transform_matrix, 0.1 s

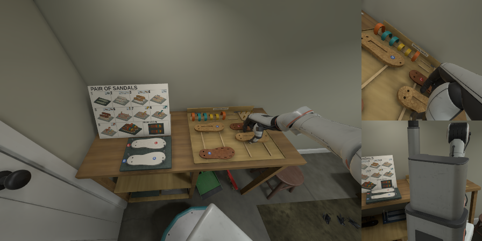R 569 215 840, 1 0 -100, 70 72 1, 36, tips 21 26 177, 21 106 178, 9 62 105, -14 57 94, -30 56 84. Base. Head 43 46. Camera 0 212 1395, 51 47 -72, 68 -73 0
matrix: -0.716 0.698 0.006 0.569 0.698 0.716 0.003 0.215 -0.002 0.007 -1.000 0.840; gripper: 0.036; thumb: 0.021 0.026 0.177; index: 0.021 0.106 0.178; middle: 0.009 0.062 0.105; ring: -0.014 0.057 0.094; little: -0.030 0.056 0.084
base: 0.000 0.000 0.000
head: 0.750 0.804

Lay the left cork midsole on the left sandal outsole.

matrix: -0.712 0.702 0.008 0.569 0.702 0.712 0.001 0.215 -0.004 0.006 -1.000 0.834; ring: -0.014 0.057 0.093; little: -0.030 0.055 0.084
